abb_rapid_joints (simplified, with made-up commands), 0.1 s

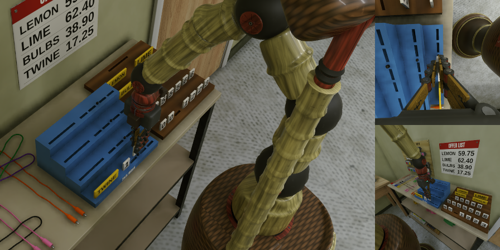R joints -14 0 36 115 -2 28 -87, 422 97 86, 1 -2 -100, -97 -23 0, 5. Torso joints 261. Camera -228 766 1302, 39 -52 -76, -66 -73 17
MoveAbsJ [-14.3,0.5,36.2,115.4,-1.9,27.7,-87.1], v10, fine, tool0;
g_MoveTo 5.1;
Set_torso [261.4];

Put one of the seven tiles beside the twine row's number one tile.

MoveAbsJ [-15.6,1.0,36.8,115.4,-0.6,26.4,-86.8], v150, fine, tool0;
g_MoveTo 0.0;
